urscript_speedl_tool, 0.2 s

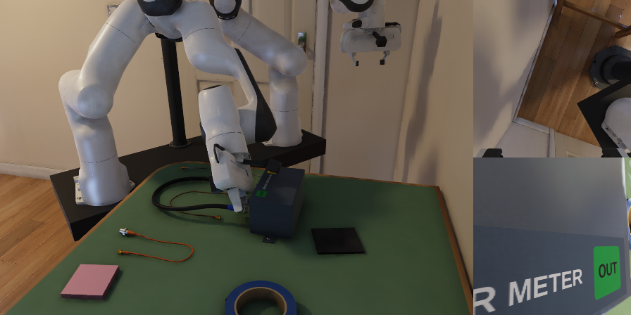R -11 451 705, 19 75 -63, -25 -59 -77, 27. L 444 289 1338, 1 99 -16, -100 0 -5, 80. Camera 495, -2 43 90, 100 4 0

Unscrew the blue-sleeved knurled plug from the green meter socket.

speedl(in_tool([0.002, 0.003, 0.003, 0.77, -0.01, 0.30]), a=5) # right
rq_move(168) # right
speedl(in_tool([0.002, 0.000, 0.000, 0.00, 0.00, 0.00]), a=5) # left
rq_move(0) # left
